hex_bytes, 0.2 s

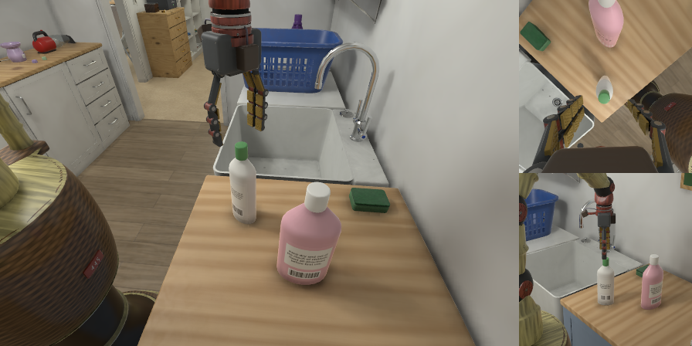R -43 256 453, 1 100 -1, -72 0 -70, 90. Camera 522, 1 64 77, 100 -1 0

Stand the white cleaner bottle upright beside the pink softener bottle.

8087F87FB7FC7F9809516
